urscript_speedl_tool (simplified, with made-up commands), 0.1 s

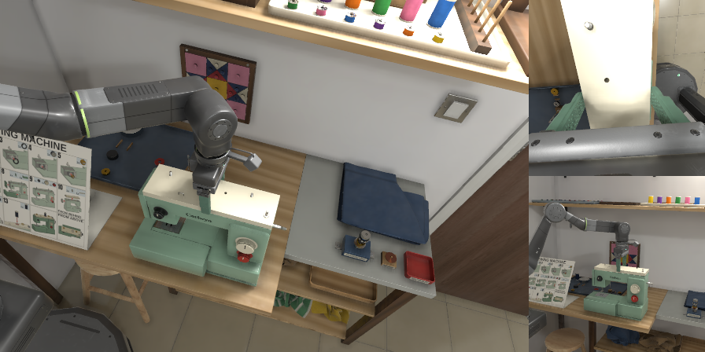R -44 616 449, 1 100 0, -23 0 -97, 87. Base. Camera 892, 9 77 63, 99 -12 0

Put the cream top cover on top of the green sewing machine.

speedl(in_tool([0.004, 0.005, 0.021, 0.00, 0.00, 0.00]), a=5)
rq_move(76)
set_base([0.000, 0.000, 0.00])
